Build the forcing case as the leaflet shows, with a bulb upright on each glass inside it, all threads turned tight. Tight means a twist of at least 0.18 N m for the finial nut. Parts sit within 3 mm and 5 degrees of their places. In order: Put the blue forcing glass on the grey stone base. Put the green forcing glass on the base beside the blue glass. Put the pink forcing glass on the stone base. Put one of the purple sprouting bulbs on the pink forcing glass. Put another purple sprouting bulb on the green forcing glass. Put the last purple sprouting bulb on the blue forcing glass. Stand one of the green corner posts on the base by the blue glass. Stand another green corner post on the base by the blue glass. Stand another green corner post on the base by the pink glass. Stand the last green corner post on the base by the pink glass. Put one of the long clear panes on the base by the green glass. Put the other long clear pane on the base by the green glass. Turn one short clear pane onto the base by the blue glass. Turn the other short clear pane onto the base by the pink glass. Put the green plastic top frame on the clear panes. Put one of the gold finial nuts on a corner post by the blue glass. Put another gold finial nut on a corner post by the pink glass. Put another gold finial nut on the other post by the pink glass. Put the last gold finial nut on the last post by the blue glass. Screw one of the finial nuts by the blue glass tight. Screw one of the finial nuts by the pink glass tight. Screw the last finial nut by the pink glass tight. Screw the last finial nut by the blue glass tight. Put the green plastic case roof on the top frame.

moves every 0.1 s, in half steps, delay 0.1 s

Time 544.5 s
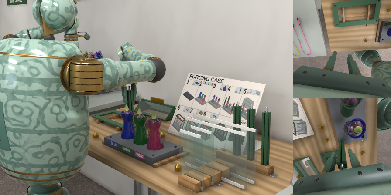C514 R477604661500600499422499437037e504558594 L408572712499600500535501406034e340538697

R500432498
R500414498
R508418493
R519436484500500500504
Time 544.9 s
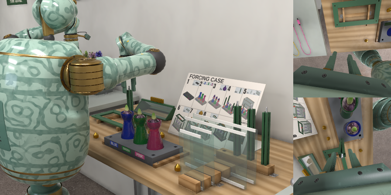C514 R477590660500600500422500437037e504549595 L408572712499600500535501406034e340538697

R542452467
R562462449
R576474440
R583482433
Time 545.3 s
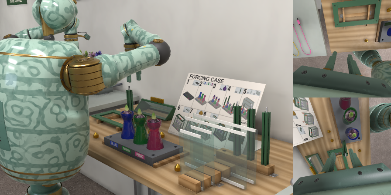C514 R485579654500600500422500437041e510541588 L408572712499600500535501406034e340538697

R585488431
R583492433
R583496433
R585498433
